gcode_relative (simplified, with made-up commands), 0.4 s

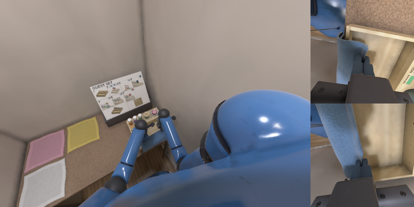R 410 -278 97, -1 0 -100, 100 0 -1, 4. L 409 -114 96, 0 0 -100, 100 0 0, 6. Base. Camera 97 -37 911, 55 -31 -78, -49 -87 0

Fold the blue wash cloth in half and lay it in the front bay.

T1 G91 G1 X47.3 Y0.0 Z-26.0 A0.0 B0.0 C0.0 S1.6
T2 G91 G1 X47.5 Y0.0 Z-24.7 A0.0 B0.0 C0.0 S7.1
